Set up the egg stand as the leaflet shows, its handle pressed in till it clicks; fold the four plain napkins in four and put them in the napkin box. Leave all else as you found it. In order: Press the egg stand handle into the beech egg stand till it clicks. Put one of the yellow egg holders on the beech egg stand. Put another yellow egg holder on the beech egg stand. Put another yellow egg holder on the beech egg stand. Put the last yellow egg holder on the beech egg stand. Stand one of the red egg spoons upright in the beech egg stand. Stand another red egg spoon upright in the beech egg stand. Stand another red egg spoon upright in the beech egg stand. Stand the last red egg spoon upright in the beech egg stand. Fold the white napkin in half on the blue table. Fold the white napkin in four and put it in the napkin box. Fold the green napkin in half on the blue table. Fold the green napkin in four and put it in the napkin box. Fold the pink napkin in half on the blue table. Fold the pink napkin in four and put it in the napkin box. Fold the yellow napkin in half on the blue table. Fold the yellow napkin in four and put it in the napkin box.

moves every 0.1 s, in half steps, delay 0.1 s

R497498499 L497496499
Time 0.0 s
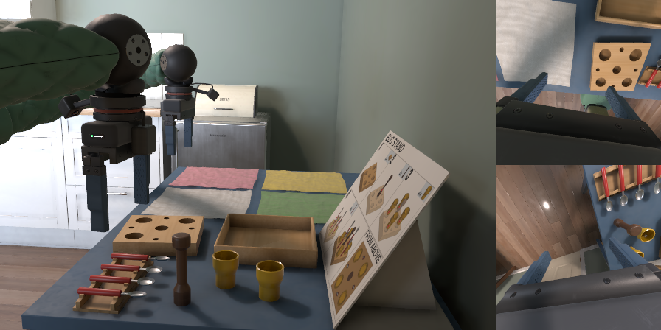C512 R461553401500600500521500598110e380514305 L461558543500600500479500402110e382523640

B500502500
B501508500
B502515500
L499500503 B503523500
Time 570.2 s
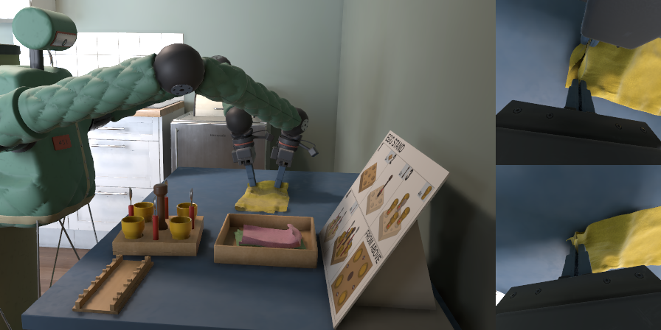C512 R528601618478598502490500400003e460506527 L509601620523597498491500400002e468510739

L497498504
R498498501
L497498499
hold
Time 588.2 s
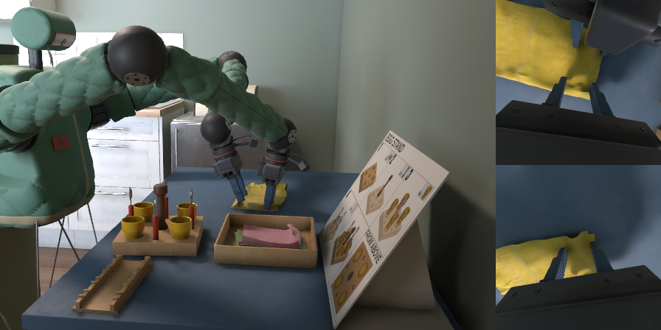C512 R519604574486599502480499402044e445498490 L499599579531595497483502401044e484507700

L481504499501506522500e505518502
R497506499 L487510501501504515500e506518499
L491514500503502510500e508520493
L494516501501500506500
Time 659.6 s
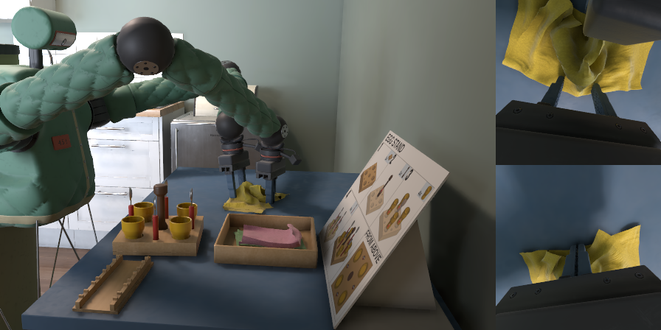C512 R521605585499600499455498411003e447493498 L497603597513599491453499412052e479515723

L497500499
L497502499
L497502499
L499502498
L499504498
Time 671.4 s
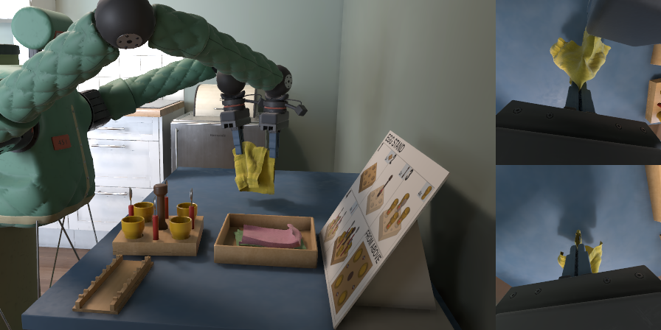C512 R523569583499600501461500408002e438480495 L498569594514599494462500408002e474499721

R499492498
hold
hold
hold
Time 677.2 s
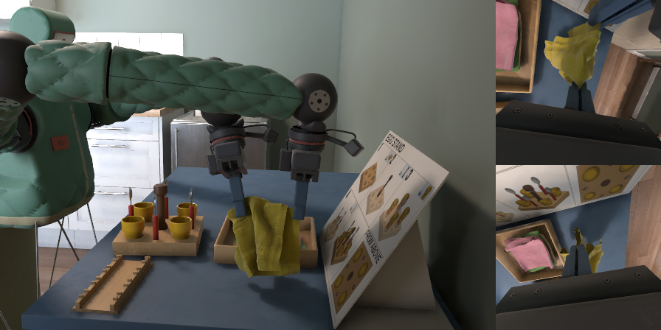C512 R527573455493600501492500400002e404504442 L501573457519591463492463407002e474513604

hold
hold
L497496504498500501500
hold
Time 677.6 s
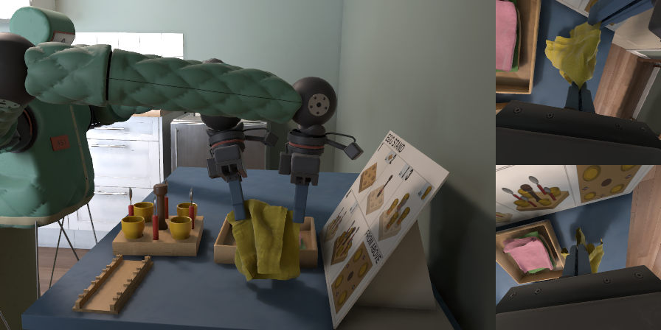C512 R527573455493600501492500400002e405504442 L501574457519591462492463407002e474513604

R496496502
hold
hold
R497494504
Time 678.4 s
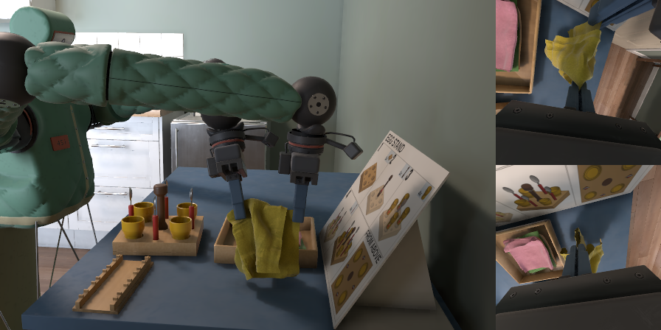C512 R527573455493600501492500400002e404504442 L501573457519591462492463407002e474513604

hold
hold
hold
hold
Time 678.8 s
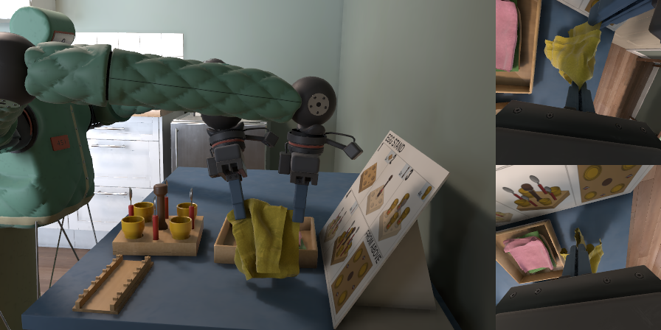C512 R527573455493600501492500400002e404504442 L501573457519591462492463407002e474513604

hold
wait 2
R498498505 L498498505
R499502510 L499500510
R499504514 L500502516
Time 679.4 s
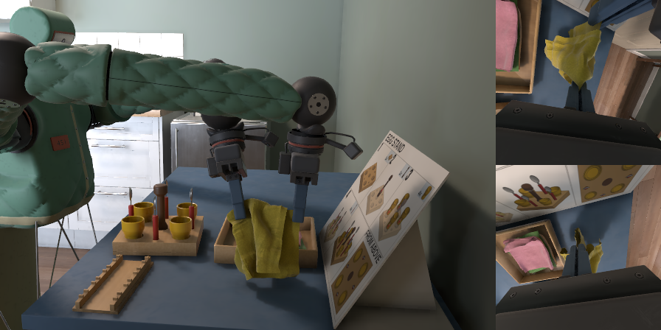C512 R527573455494600501492500400002e405504442 L501574458519591462492463407002e475513605

R500504521 L501502522
R499502528 L499500528
R499498532498500501500 L498496530e508506514
R499496532 L501494531
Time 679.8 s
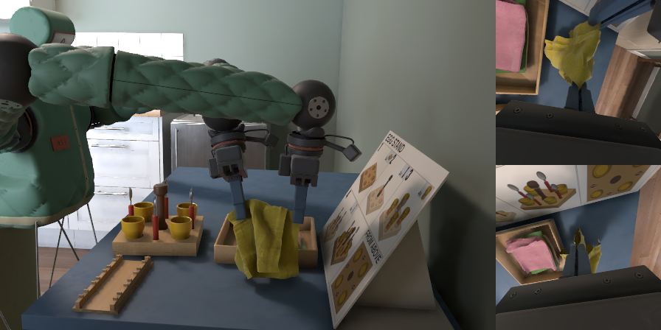C512 R528575461493600500492500400002e406504443 L501575463519591462492463407002e477512610

R499496532496500502500 L502494533
R499496532496500500500e527498520 L500498534
R502496533496500500500 L502498533
R502494533496500500500 L499498532
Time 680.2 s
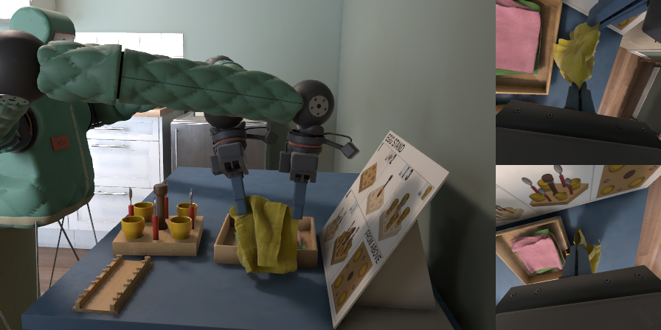C512 R528575466493600498492497400002e408502445 L502574469519590462492463408002e480510617

R502496533496500500500 L500496534
R500496534496500500500 L500498534
R500498534 L500498534e509508516
R500498534497500499500 L502500533e507506517
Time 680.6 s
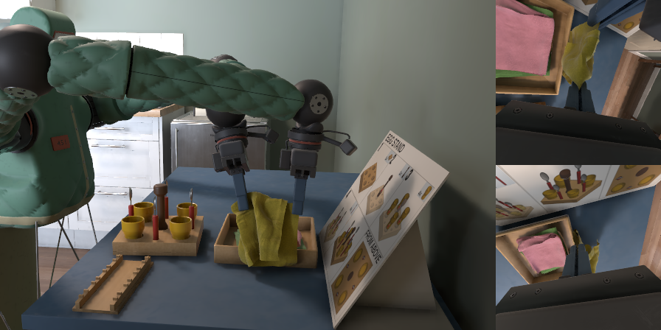C512 R529575474492600494492494401002e410500447 L503575476519590462492463408002e482509623

R500500534497500499500 L499500532
R501502531496500500500 L501502531497500499500
R501504531 L501502531
R502504533496500500500 L502504533
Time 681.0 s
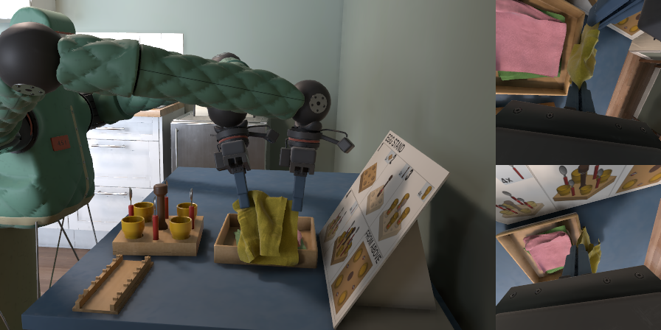C512 R529576480492599492492491401002e413499450 L503576482519590461492462408002e484508630

R501502531 L501502531498500501500
R500504530496500500500e528502521 L500504530
R499506528 L498506530
R498506530496500500500 L500508530
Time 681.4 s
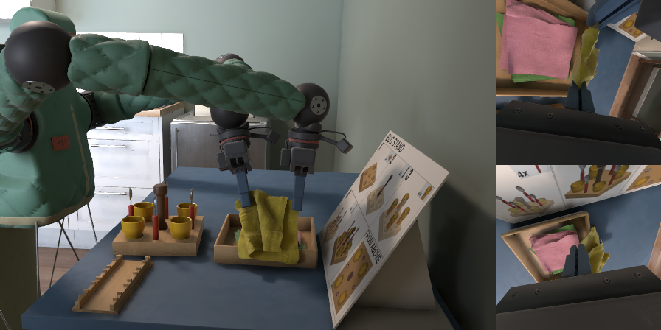C512 R530577486492599489492489401002e415498453 L504577488519590460492461408002e486509636

R498512530496500500500 L500510530497500499500
R501510527496500500500 L501510527e508516518
R501508522496500502500 L499510523e506514511
R500504516 L500506516
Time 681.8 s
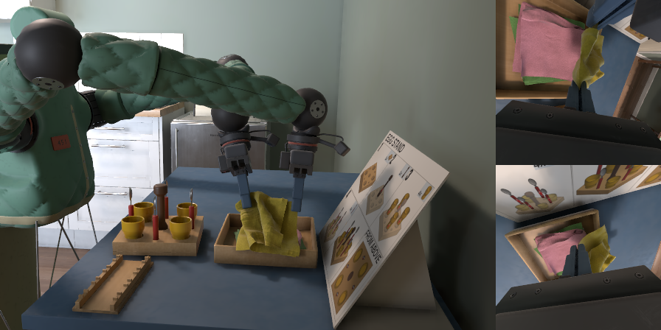C512 R530580492492599486492486401002e418498456 L504580494519589459492460409002e487509642

R499502510497500499500 L499502510
L498500505498500501500
hold
hold
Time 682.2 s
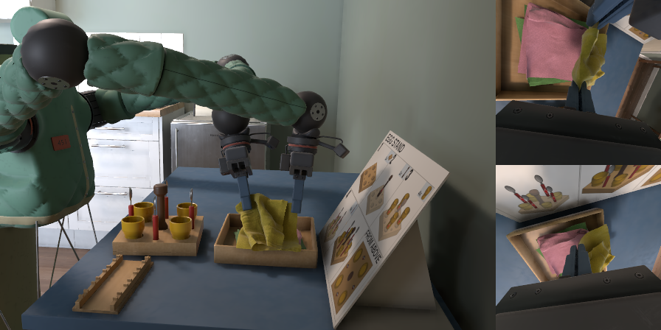C512 R530581493492599485492484402002e419498456 L504581496519589459492460409002e487510643

R499496503
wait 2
R498498505 L497496504
R499498507 L499498507
R500502512498500501500 L500502512
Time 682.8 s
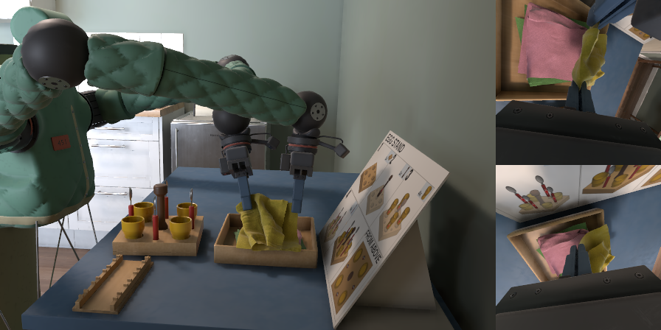C512 R530582494492599485492484402002e419498456 L504581496519589459492460409002e487510644

R500504516496502502500 L500506516499500503500
R502508520495502503500 L500506521
R503508521 L503508521499502503500
R501508522496500500500 L501510522499502503500
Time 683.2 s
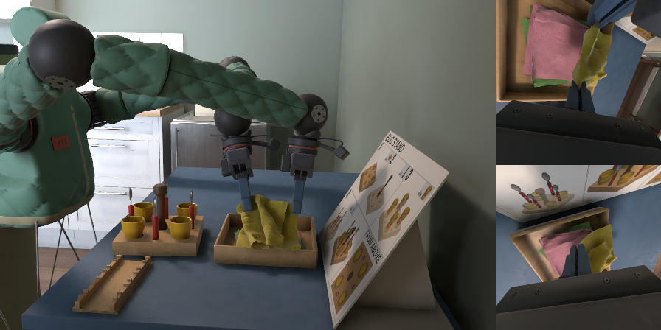C512 R531584497490598483491482402002e422498459 L505583500517589458492459409002e488512647

R501510522494500501500 L500510521
R501510522494500501500 L500508521498500501500
R500510521496500500500 L501510522496500502500e507520512
R500512521496500500500 L501512522
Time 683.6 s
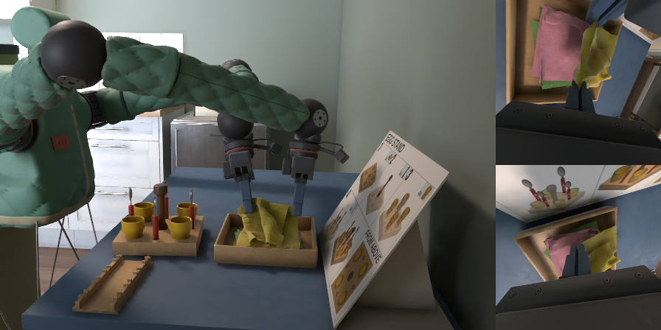C512 R532586501490597479491478403002e425498462 L505586503516589458492458409002e490513652

R500512521494500501500e530528518 L499512519
R499512519494500501500e531534515 L501512518497500499500
R499512519494500501500e527534512 L501514518
R499514519493500499500 L500514521
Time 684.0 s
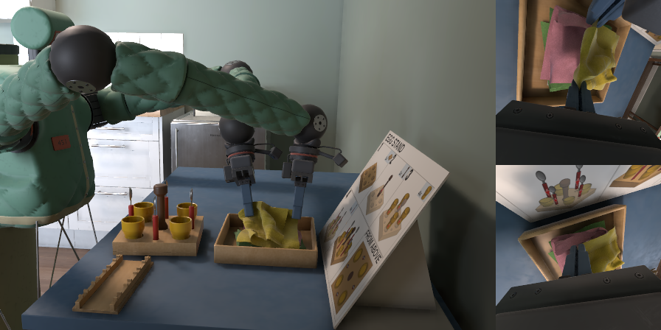C512 R532589505489596475491474404002e429501464 L506589507516588456492457410002e490515656

R500514521493500499500 L497512520
R500510521494500501500 L500512521
R501510518494500501500 L502512520
R500510516494500501500 L501510518
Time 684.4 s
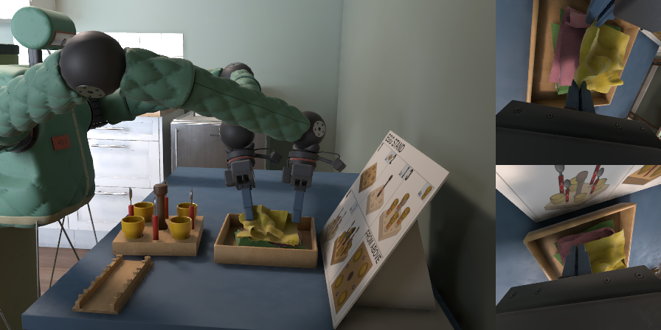C512 R532593509488595470491469405002e432502467 L506593511516588456492457410002e491517659

R500510516496500500500 L499508514
R500506512496500500500 L497504511
R499502507 L498502508
hold
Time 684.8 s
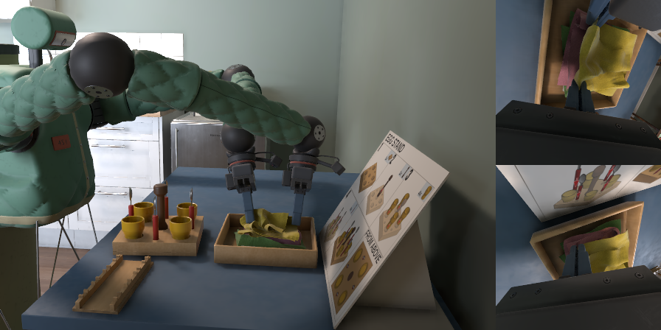C512 R532595511488594467492466406002e434502470 L506595513516588456492457410002e491517661

hold
hold
hold
hold
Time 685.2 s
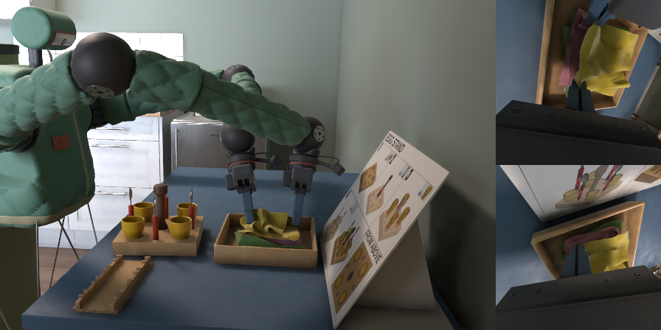C512 R533595511488594467492466406002e434502470 L506595514516588456492457410002e491518661

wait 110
R496496502499500498514
hold
R499496503500500500500
hold
R499498503500500500508
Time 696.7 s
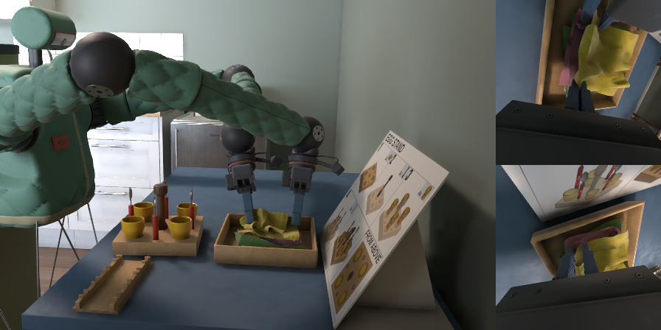C512 R533595511488594467492466406016e434502470 L506595514516588456492457410002e491518661

hold
R496496502503500501500
R497494504508500502500
R497494504508500502500
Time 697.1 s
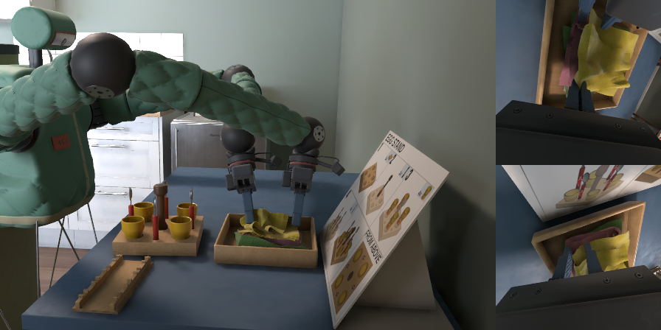C512 R532595512488594469492468406024e434503469 L506595514516588456492457410002e491518661

R497496504508502502500
R498496505507502501500
R498496505505500502500
hold
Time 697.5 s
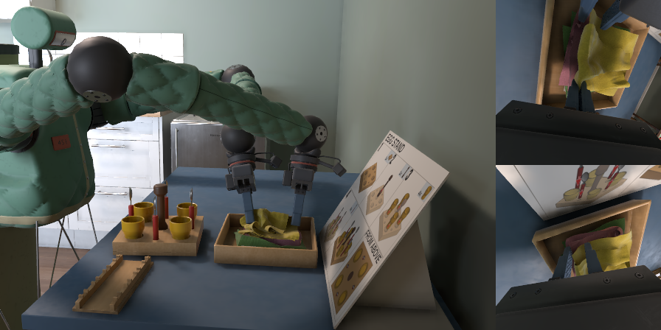C512 R532595512486596474491473404024e433504468 L506595514516588456492457410002e491518661

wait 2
R498496501
R498496501500500500510
R497494504
R498494508501502502500
R497492511
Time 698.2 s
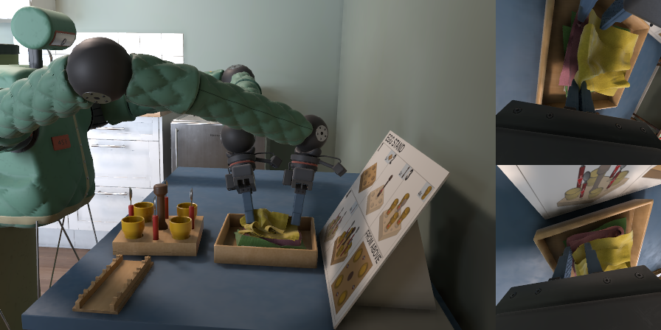C512 R532595513485596476491474404024e433504468 L506595514516588456492457410002e491518661

R494494510500502504500
R489494508500502509500
R483496507501502511500
R480496504501502511500
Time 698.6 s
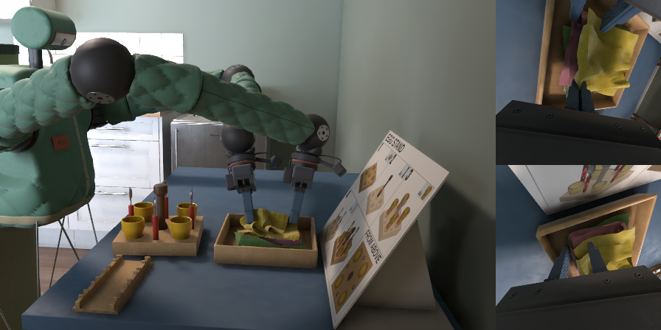C512 R530594514480595476492474404034e434505469 L506595514516588456492457410002e491518661

R480498504501504511500
R481498503500504509500
R486500503501502506500
R490498503500500504500
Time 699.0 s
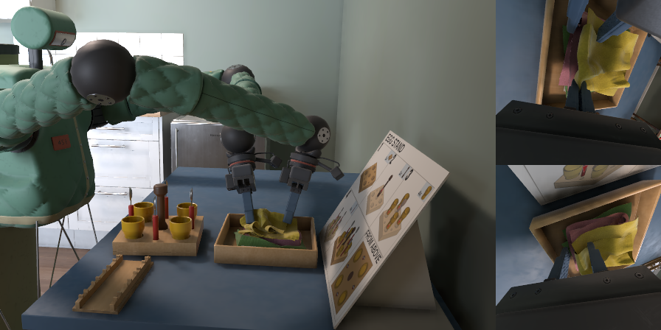C512 R527595514473594478491475404034e434506468 L506595514516588456492457410002e491518661

R495498503
hold
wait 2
R496498502500500500497
R494498501500500500496
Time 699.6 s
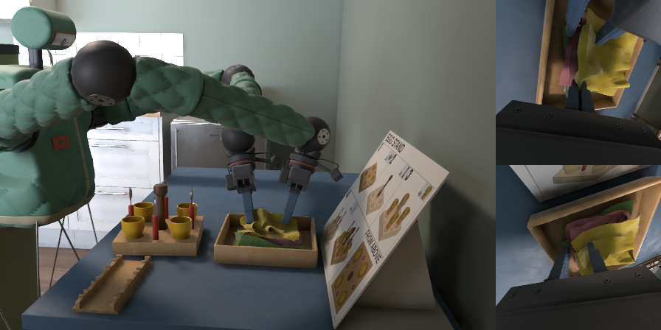C512 R526595515472593478492474404034e435506469 L506595514516588456492457410002e491518661

hold
R498498501500500500497
R499498503
R499496503500500500497
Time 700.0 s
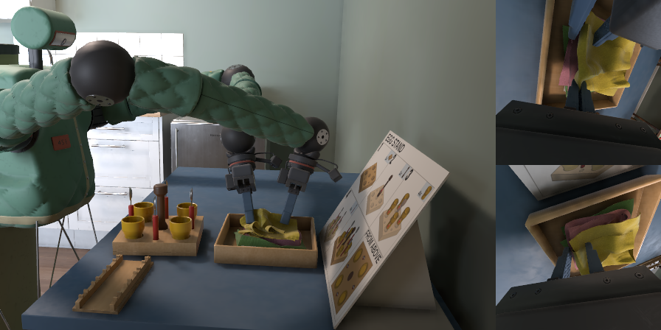C512 R526595514472593478492475404027e434506468 L506595514516588456492457410002e491518661

hold
R497496504500500500497
hold
R498498501499500498497
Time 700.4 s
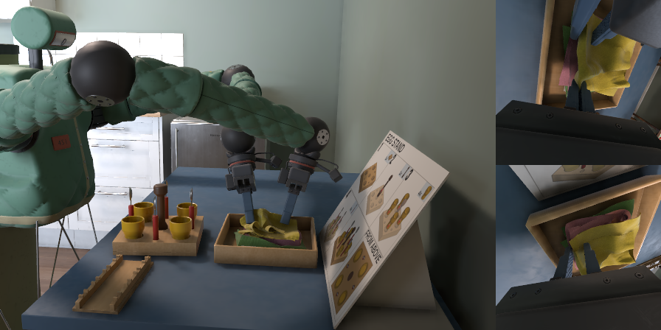C512 R526595515472593478492475404021e434506468 L506595514516588456492457410002e491518661

hold
R498496501500500500497
hold
R499496503500500500497
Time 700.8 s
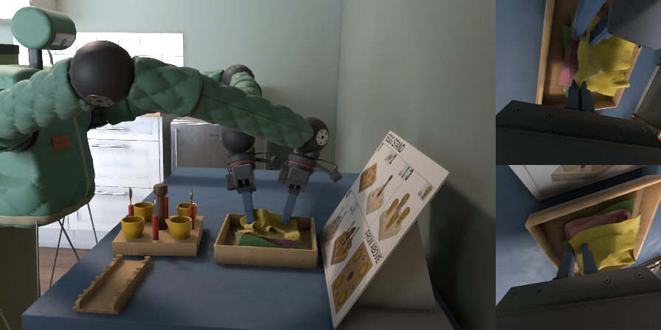C512 R526595514472594478492475404015e434506468 L506595514516588456492457410002e491518661

hold
R499496503500500500497
hold
R496496502500500500497
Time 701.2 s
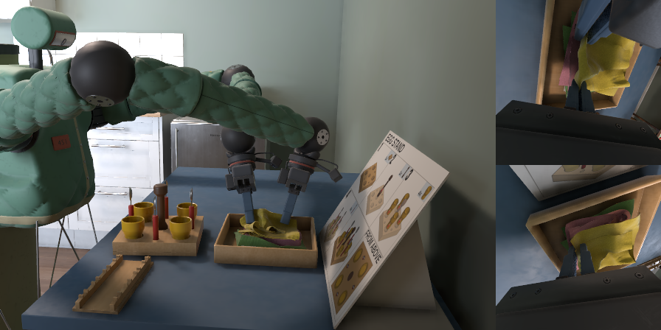C512 R526595515472594478492475404009e434506468 L506595514516588456492457410002e491518661

hold
hold
hold
hold
